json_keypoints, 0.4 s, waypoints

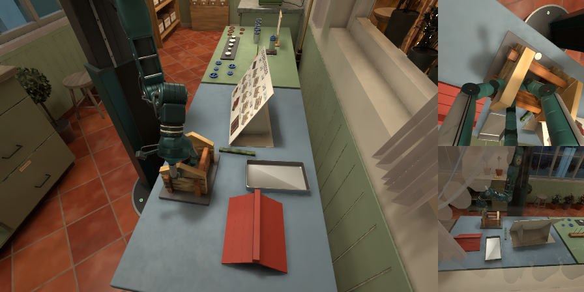R 374 -153 133, -5 10 -99, -49 87 12, 21, tips 0 -22 153, 15 8 152, -16 9 152. Base. Camera 747 -400 666, -46 53 -71, 77 63 -3
{"arm": {"points": [380.8, -165.0, 252.6, 384.4, -170.6, 131.0, 364.3, -134.9, 135.7], "thumb": [0.0, -21.7, 153.0], "index": [14.7, 8.5, 151.9], "middle": [-15.7, 9.0, 151.8]}, "base": [0.0, 0.0, 0.000]}

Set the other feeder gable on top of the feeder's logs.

{"arm": {"points": [382.6, -165.9, 251.2, 382.6, -165.5, 130.5, 369.9, -142.6, 133.4], "thumb": [0.0, -14.7, 150.7], "index": [13.6, 4.4, 150.5], "middle": [-15.4, 4.9, 150.8]}}
